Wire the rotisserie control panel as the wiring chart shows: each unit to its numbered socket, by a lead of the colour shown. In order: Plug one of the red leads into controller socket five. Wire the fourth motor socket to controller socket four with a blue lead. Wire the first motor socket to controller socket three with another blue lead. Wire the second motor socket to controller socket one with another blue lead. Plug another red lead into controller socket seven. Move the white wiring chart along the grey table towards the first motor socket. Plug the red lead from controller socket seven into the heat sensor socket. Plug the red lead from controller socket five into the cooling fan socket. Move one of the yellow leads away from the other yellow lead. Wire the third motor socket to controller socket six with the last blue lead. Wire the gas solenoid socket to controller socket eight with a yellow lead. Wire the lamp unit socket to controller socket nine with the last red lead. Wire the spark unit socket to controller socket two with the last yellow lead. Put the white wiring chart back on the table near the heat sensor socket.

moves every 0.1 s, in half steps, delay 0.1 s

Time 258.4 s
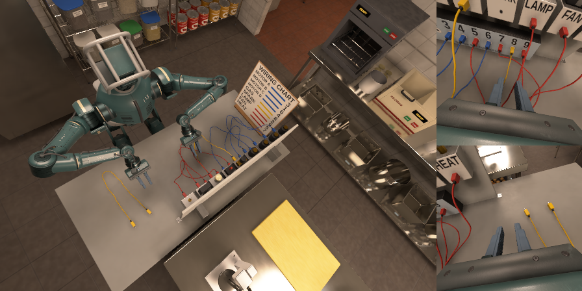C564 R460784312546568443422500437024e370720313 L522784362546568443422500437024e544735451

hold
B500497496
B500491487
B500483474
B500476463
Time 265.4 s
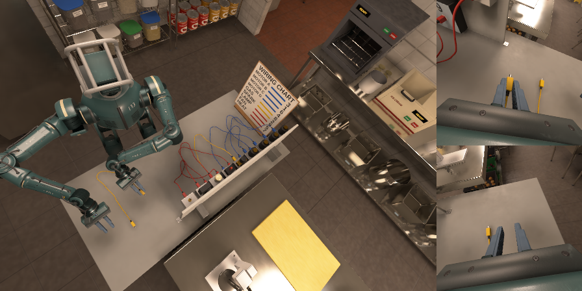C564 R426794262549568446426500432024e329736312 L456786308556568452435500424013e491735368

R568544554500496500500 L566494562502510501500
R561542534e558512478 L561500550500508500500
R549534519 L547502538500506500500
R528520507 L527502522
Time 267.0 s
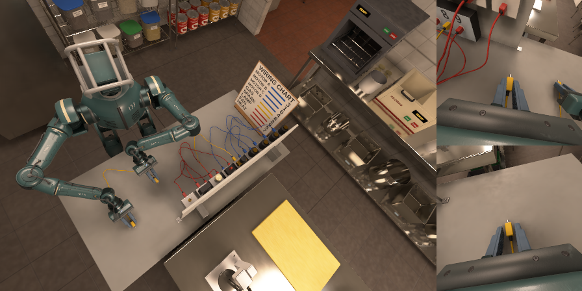C564 R444815266550568446427500432024e348746305 L469785320552568449430500428013e508734379

hold
R500502500500500500476
hold
hold
hold
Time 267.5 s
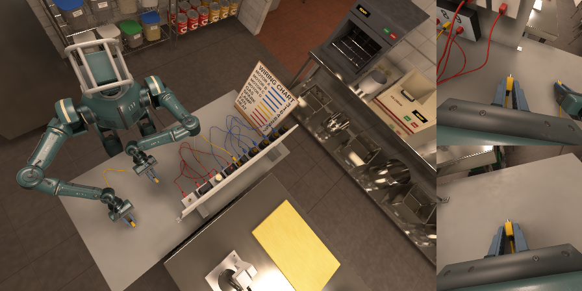C564 R444815267550568446427500432014e348747305 L469785320552568449430500428013e508734379

hold
hold
R495476504e495476502 L522490517501510498500e527486529
R491452509 L547482535501518498500e560484561
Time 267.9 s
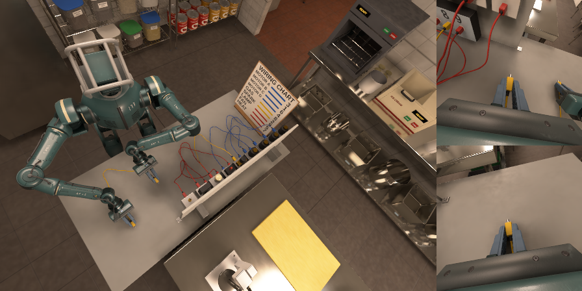C564 R443815267550568446427500432013e348747305 L469785320552568449430500429013e508734379

R486434520500502500500 L566474551500522500500e580486591
R482436529502504501500 L572472556500524500500e583490613
R476434544502510501500 L575472558500526500500e580498632
R469434559500514500500 L574474556500526500500e568510639
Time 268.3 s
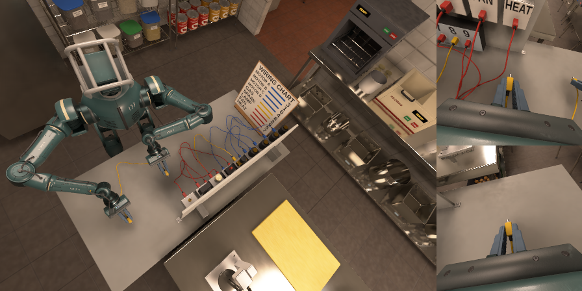C564 R440802271549568446425500433013e343739307 L483780331542568440418500442013e523731397

R467432566500516500500 L568480529500518500500e544512610
R467434566500518500500 L558490503
R467436566502518501500 L534498492
R467438566502516501500
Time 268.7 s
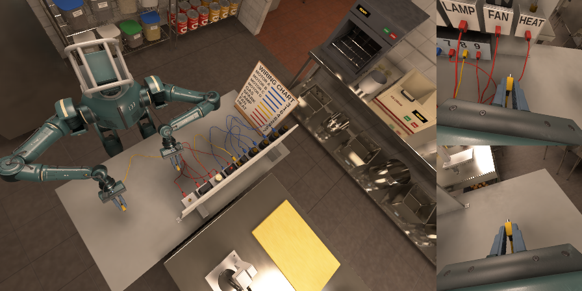C564 R432786287541568440417500444013e337730310 L497776336535568436413500451013e534734421

R470446557500514500500 L502500501501500498500
R478458543499512502500
R489476524 L501500498500500500500
Re503488504
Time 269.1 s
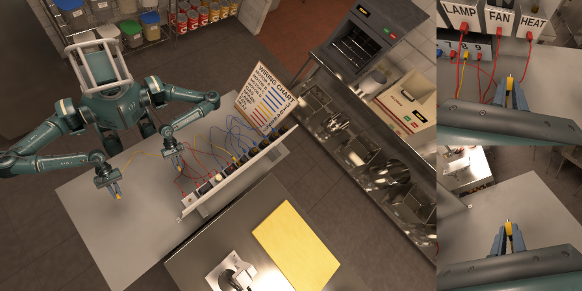C564 R427777296536568436413500451013e336726312 L497776336536568436413501452013e533734421

L500500500
hold
hold
B500501501
B500505505
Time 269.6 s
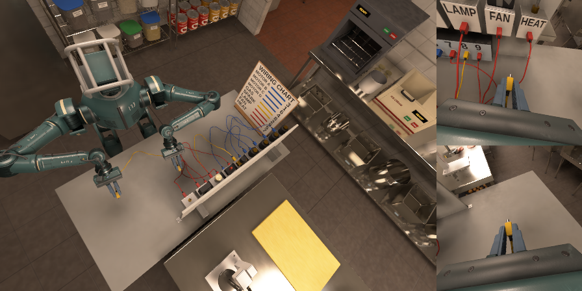C564 R427776296535569436413499451013e336724313 L497776336536568436413500451013e534734421

B499511513
B499518523
B498525531
B498530536
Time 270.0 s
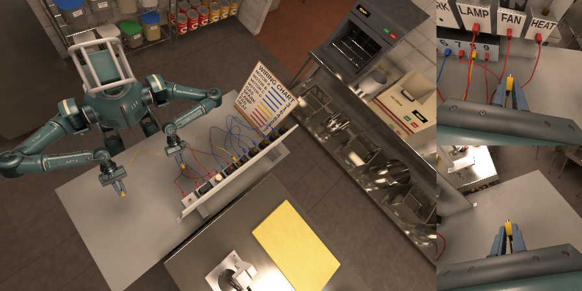C564 R435776300538569438415500448013e344724312 L504776341538568438414501448013e537734428

B497533540
B497533541
B497532540
B498530537
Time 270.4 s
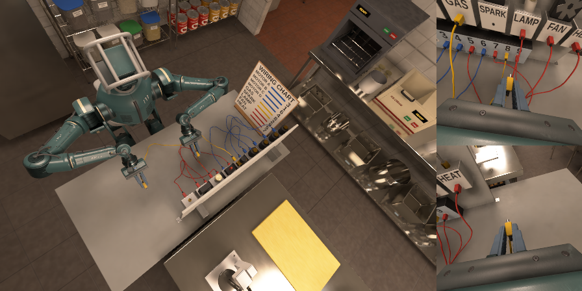C564 R460776312544569442421499438013e368724314 L523776361545568442421500439013e546734451

B498526532
B499520525
B499513516
R499500499501500499500 B500505507
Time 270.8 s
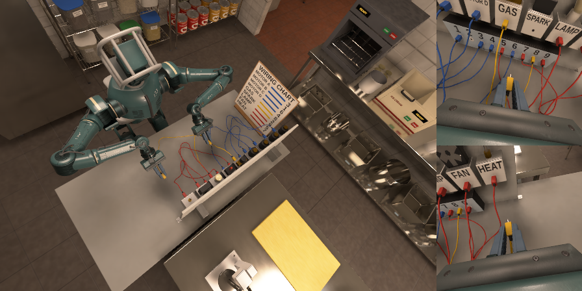C564 R480776324550569447427499431013e388724317 L538776380550568447427500432013e552734471

R499500499
hold
hold
hold
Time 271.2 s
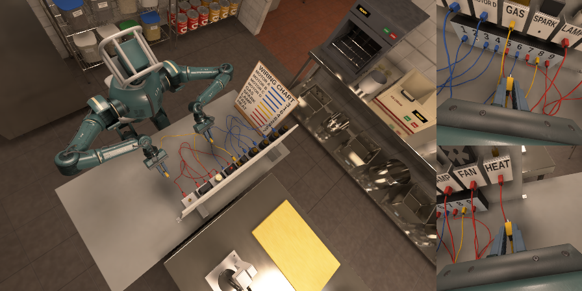C564 R482776325551569448428500430013e390724318 L539776381551568448428501431013e552734473

R527500518 L526504517500502500500
R556500537500502500500 L551508533
R579500557500504500500e613474518 L573512549500504500500
R586500561500504500500e621476528 L581512554500506500500
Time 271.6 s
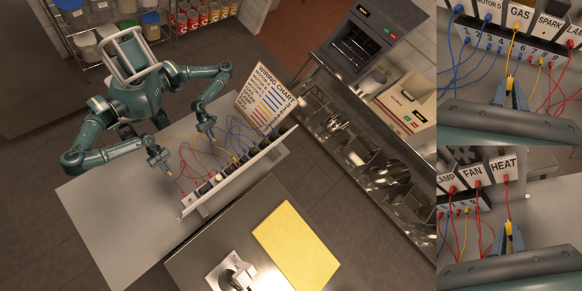C564 R487776329551569448428500431013e398723318 L544777385551568447427501431013e552736480

R589500561500504500500e621484537 L584510557500506500500
R590500562500504500500e614492544 L586512555500504500500
R590500562e607498551 L586514550500504500500
R590500562500502500500e600502555 L585516541500504500500
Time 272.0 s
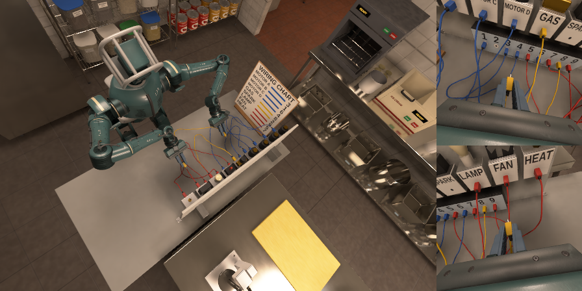C564 R506776342548569446425500433013e423719326 L562779396548568445425500434013e548743501

R589498561500504500500e593506560 L581520517500504500500
R590498560500504497500e587510565 L573524493
R594500547500504497500e579518565 L565526471
R597500527e567520563 L556526457
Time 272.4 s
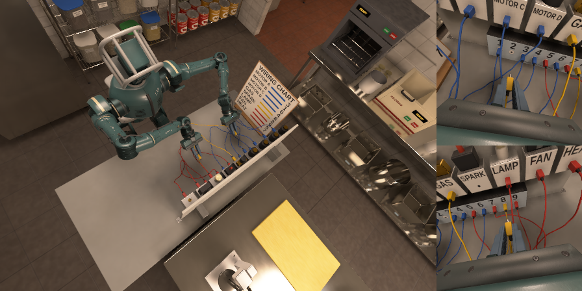C564 R528776357547568444423500436013e448721343 L581784400546568444423500436013e547746504

R596498490500500500500 L550526448
R588498455 L547526448
R571498441 L536530454
R553500448 L522534463
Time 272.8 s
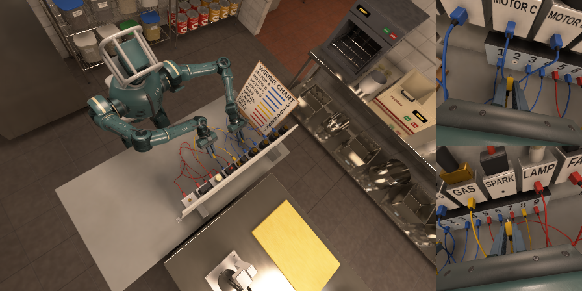C564 R547776354546569444422500437013e457728350 L592790389547568444423500436013e551746492

R529498467 L508538472
R510498487499500499500 L498540479
L494542480500502500500e505504477
L494538483
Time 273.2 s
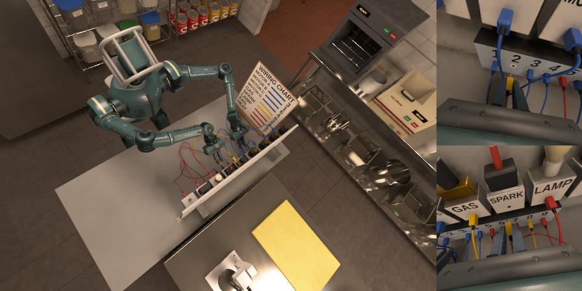C564 R553776348546568444423500437013e458730351 L594798383547568444423500436013e553748486

L497524489
R500500497
hold
hold
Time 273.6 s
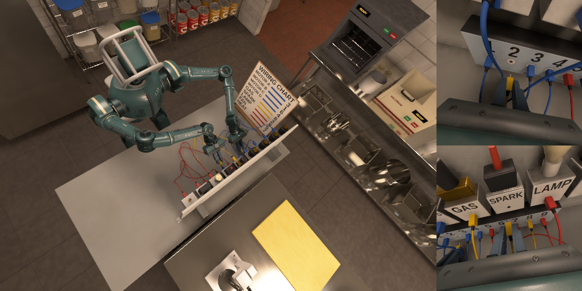C564 R553776348546568443423500437013e458730351 L593802382546568443423500437013e553748485

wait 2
R499500499
L499498499
hold
R500500500
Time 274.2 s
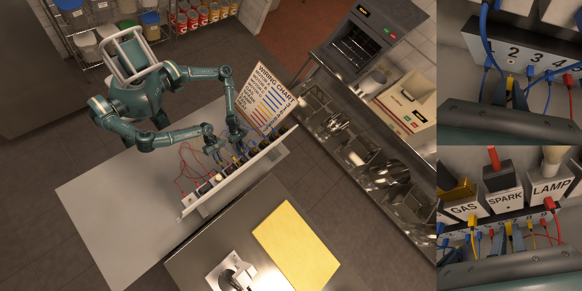C564 R552776348546568443423500437013e458730351 L593802382546568443423500437013e553748485

hold
L501500499
L510496493
L520490488
L522488486
L520490486
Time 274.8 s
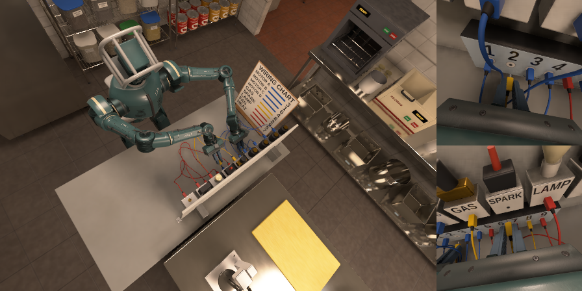C564 R552776348546568443423500437013e458730351 L595801380546568443423500437013e554748483

L515496484
L514498483
L514500486
L514500483
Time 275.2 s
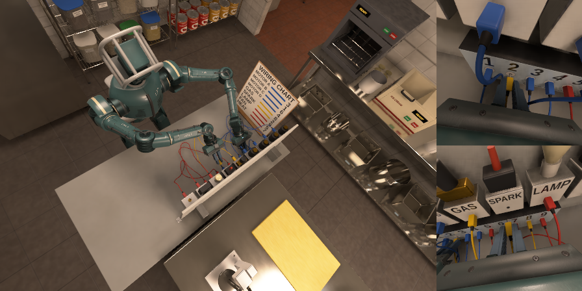C564 R552776348546568443423500437013e458730351 L599800377546568444423500437013e554747479

L518502479
L520502477
L515500481
L515500484
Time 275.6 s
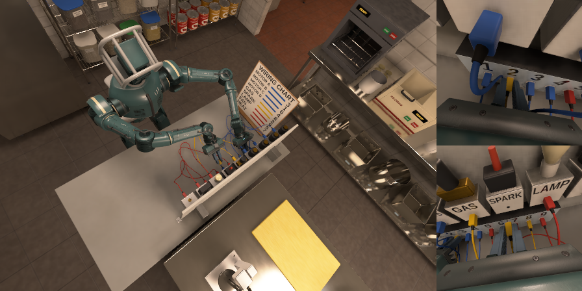C564 R552776348546568443423500437013e458730351 L600800375546569444423500437013e554747476

hold
hold
L507500493
L500500500
